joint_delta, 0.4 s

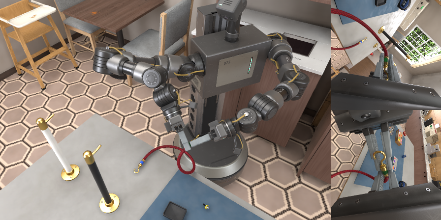R joints 7 112 11 137 -48 -12 -112, 481 -425 205, 80 9 -59, 59 -26 76, 14. L joints 96 -23 -81 53 -28 20 24, 482 -398 215, -12 -94 -32, 46 -33 82, 14. Torso joints 546. Camera 980 -665 969, -66 22 -72, 35 94 -4

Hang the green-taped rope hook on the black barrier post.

R501500500500500500500486 L501501499502499498499522
